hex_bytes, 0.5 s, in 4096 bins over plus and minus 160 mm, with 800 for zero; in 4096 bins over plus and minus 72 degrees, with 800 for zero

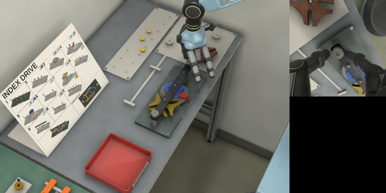R 187 1283 1238, 2 100 -2, 40 -2 -92, 35, tips 0 -30 176, 30 125 157, 0 28 178, -30 125 157. Base. Camera 1371, 0 78 63, 100 0 0

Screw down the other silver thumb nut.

7F87FE8027FA7FB7E2C4D800800800800800800800800800800800800800800800
